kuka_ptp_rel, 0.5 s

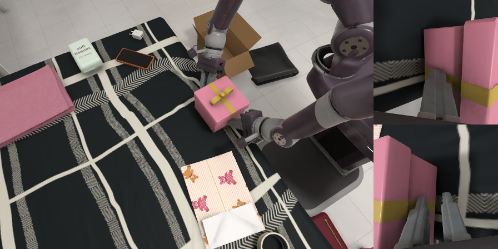R joints 56 42 32 90 60 45 59, 365 -400 604, 43 46 -77, 26 -89 -39, 20. L joints -48 41 41 84 145 33 81, 353 -236 602, 20 -68 -70, -15 -73 67, 0. Torso joints 479. Camera 664 13 1330, -20 -40 -90, -88 48 -1

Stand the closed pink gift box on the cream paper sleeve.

R: PTP_REL {A1 -4.35, A2 -5.81, A3 -1.24, A4 4.29, A5 -0.89, A6 0.42, A7 4.16}
R: GRIP(21.9)
L: PTP_REL {A1 2.62, A2 -7.20, A3 0.19, A4 5.94, A5 -1.34, A6 -0.67, A7 1.25}
L: GRIP(0.1)
